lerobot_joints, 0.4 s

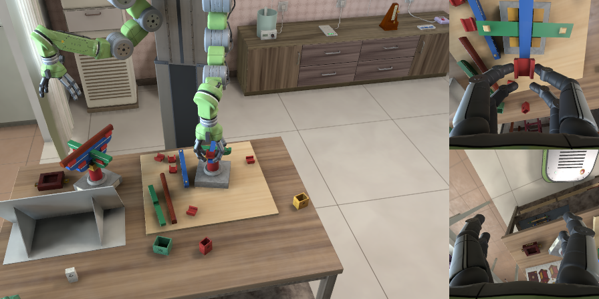R joints 48 -40 85 73 107 163 -31, 300 -437 1016, 0 0 -100, 0 100 0, 126, tips 18 -74 147, 18 74 147, -18 74 147, -18 -74 147. L joints 5 9 37 69 114 154 22, 542 240 966, 0 1 -100, -5 100 1, 29, tips 19 22 147, 18 -23 147, -18 -18 146, -18 18 146. Torso joints 793. Base. Camera 1653 458 1937, -76 -11 -64, -15 99 0
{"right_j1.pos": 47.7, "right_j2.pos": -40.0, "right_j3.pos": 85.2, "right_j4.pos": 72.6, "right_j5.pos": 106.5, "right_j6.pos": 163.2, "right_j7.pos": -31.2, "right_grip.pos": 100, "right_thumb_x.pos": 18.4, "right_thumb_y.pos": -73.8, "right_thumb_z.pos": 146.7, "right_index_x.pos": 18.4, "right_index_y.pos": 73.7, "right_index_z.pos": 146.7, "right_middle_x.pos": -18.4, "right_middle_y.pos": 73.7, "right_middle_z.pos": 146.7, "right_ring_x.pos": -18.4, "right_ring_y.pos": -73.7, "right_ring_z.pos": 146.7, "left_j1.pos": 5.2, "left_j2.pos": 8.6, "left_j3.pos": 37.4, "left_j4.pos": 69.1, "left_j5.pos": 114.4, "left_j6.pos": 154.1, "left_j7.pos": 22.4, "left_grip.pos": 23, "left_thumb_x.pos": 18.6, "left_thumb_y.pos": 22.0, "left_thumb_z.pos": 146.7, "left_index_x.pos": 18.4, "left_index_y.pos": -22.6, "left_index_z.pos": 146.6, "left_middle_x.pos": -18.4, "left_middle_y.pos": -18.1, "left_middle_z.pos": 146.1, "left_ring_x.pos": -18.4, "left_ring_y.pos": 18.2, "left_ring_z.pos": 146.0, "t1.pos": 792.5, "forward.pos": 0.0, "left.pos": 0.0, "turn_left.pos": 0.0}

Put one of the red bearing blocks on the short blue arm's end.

{"right_j1.pos": 47.7, "right_j2.pos": -40.0, "right_j3.pos": 85.3, "right_j4.pos": 72.6, "right_j5.pos": 106.5, "right_j6.pos": 163.2, "right_j7.pos": -31.2, "right_grip.pos": 100, "right_thumb_x.pos": 18.4, "right_thumb_y.pos": -73.8, "right_thumb_z.pos": 146.7, "right_index_x.pos": 18.4, "right_index_y.pos": 73.6, "right_index_z.pos": 146.7, "right_middle_x.pos": -18.4, "right_middle_y.pos": 73.6, "right_middle_z.pos": 146.7, "right_ring_x.pos": -18.4, "right_ring_y.pos": -73.6, "right_ring_z.pos": 146.7, "left_j1.pos": 5.2, "left_j2.pos": 8.5, "left_j3.pos": 37.6, "left_j4.pos": 69.1, "left_j5.pos": 114.2, "left_j6.pos": 154.3, "left_j7.pos": 22.3, "left_grip.pos": 25, "left_thumb_x.pos": 18.6, "left_thumb_y.pos": 23.9, "left_thumb_z.pos": 146.7, "left_index_x.pos": 18.4, "left_index_y.pos": -24.6, "left_index_z.pos": 146.7, "left_middle_x.pos": -18.4, "left_middle_y.pos": -19.3, "left_middle_z.pos": 146.2, "left_ring_x.pos": -18.4, "left_ring_y.pos": 19.5, "left_ring_z.pos": 146.2, "t1.pos": 792.5, "forward.pos": 0.0, "left.pos": -0.1, "turn_left.pos": 0.0}
